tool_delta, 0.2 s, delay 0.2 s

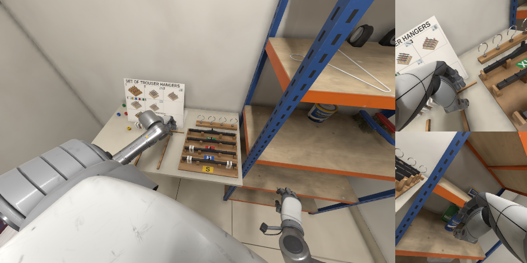R 371 671 152, 23 87 44, 41 -49 77, 26, tips 15 30 134, 25 71 135, 6 72 136, -11 72 131. L -156 646 529, 15 99 -2, -15 1 -99, 31, tips 15 -27 134, 25 -74 135, 7 -75 135, -11 -44 72. Base. Head 33 51. Camera 1593, 0 78 63, 100 0 0

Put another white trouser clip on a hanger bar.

R501500500500500500501t500500500 L425454499500506498501t500500500i500500500m500500500r500500499
